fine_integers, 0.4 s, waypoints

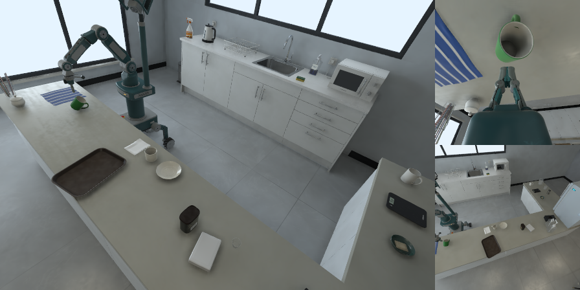R 534 48 163, 0 0 -100, 18 98 0, 0. Base. Camera 1043 1855 1052, -63 -44 -64, -65 75 12
53438,4765,16346,2813,31280,23,0,0,0,0

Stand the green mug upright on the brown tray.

51187,6516,15457,3912,29688,-858,1400,2,0,0
